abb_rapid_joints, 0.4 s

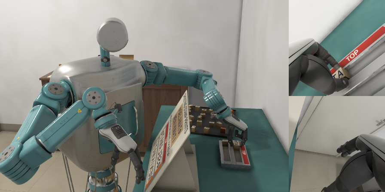R joints 66 51 -35 132 55 -107 55, 468 -239 176, 0 0 -100, 100 0 0, 96, tips 15 -12 123, 21 106 124, 4 106 125. L joints 70 65 -69 118 40 -88 87, 507 349 38, -1 0 -100, -82 -57 1, 10, tips 15 -29 124, 16 -64 125, 6 -45 62. Torso joints 259. Base. Camera 1032 -710 650, -68 66 -32, 71 71 -3
T_ROB_R: MoveAbsJ [66.1,50.6,-35.0,131.6,55.5,-106.7,55.1], vmax, fine, tool0;
T_ROB_R: g_MoveTo 96.0;
T_ROB_R: Set_thumb [15.0,-12.0,123.1];
T_ROB_R: Set_index [21.2,105.6,124.3];
T_ROB_R: Set_middle [4.0,106.3,125.3];
T_ROB_L: MoveAbsJ [70.0,64.9,-69.4,118.2,39.7,-87.6,86.8], vmax, fine, tool0;
T_ROB_L: g_MoveTo 10.3;
T_ROB_L: Set_thumb [15.4,-29.3,123.7];
T_ROB_L: Set_index [15.5,-64.0,125.2];
T_ROB_L: Set_middle [6.3,-45.2,62.3];
Set_torso [259.5];
Set_base [0.0,0.0,0.0];

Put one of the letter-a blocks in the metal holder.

T_ROB_L: MoveAbsJ [70.1,64.9,-69.4,118.2,39.8,-87.6,86.8], vmax, fine, tool0;
T_ROB_L: g_MoveTo 15.3;
T_ROB_L: Set_thumb [15.2,-25.2,123.8];
T_ROB_L: Set_index [15.3,-67.6,125.2];
T_ROB_L: Set_middle [6.3,-44.7,63.0];
